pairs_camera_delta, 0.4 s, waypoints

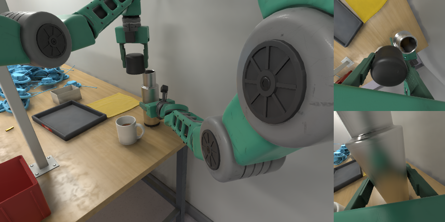R -77 -39 881, -46 -24 86, 88 -24 40, 74. L -120 -174 749, 1 87 49, 100 4 -9, 72. Camera 504, -2 -87 -49

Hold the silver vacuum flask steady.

R: position x=+0 y=+0 z=+0 rotation rx=+0.1 ry=-0.1 rz=+0.0 grip=-10 | L: position x=+44 y=-20 z=+34 rotation rx=+0.1 ry=+2.6 rz=+1.3 grip=-9
